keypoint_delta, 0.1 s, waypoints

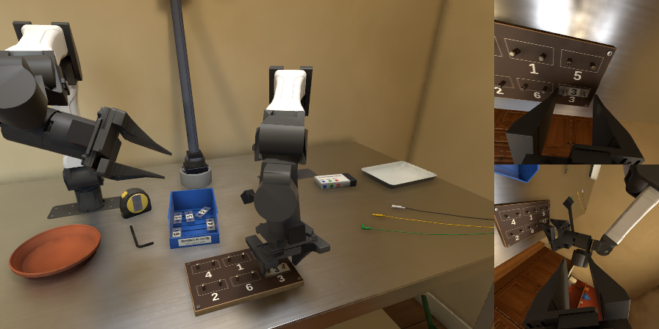R -140 176 434, 93 34 10, 24 -81 53, 37. L 59 380 433, 11 98 -18, 94 -5 33, 62. Camera 407, 0 38 93, 100 0 0

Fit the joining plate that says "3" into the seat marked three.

R500501500501499500501499500 L500492498503499501495500498
